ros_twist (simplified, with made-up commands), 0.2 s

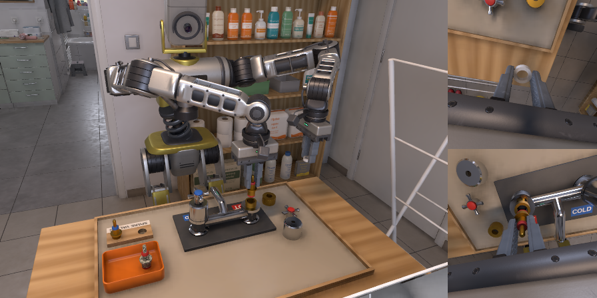R 490 63 979, 0 0 -100, -1 -100 0, 16. L 432 278 995, 0 0 -100, -100 5 0, 28. Base. Camera 1138 -274 1437, -84 33 -44, 35 94 2

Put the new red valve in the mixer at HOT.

right_twist: {linear: {x: 0.002, y: 0.004, z: -0.003}, angular: {x: 0.00, y: 0.00, z: 0.00}}
right_gripper: {position: 0.000}
left_twist: {linear: {x: 0.000, y: 0.000, z: 0.000}, angular: {x: 0.00, y: 0.00, z: 0.00}}
left_gripper: {position: 0.000}
cmd_vel: {linear: {x: 0.000, y: 0.000}, angular: {z: 0.00}}
